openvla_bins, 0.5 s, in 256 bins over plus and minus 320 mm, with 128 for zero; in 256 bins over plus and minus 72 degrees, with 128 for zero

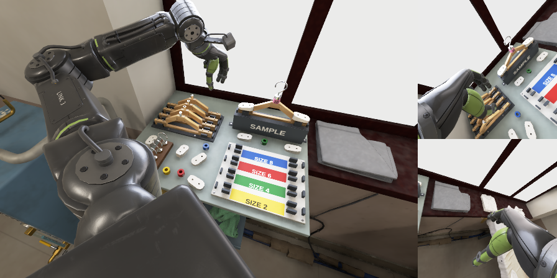R 518 48 281, 0 67 74, 81 -43 39, 96, tips 15 -12 123, 21 106 124, 4 106 125, -13 107 122, -28 104 102. L 24 -186 607, 0 67 74, -57 61 -55, 39, tips 15 -20 124, 23 -73 125, 6 -74 125, -10 -40 66, -21 -39 59. Base. Head 54 48. Camera 640, 0 -67 -74

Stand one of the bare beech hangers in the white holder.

128 128 128 128 128 128 255 128 128 128 128 128 128 128 128 128 128 128 128 128 128 128 90 136 172 128 116 114 109 128 132 129 128 126 128 128 126 129 128 128 129 128 128 129 128 128 128 128 128
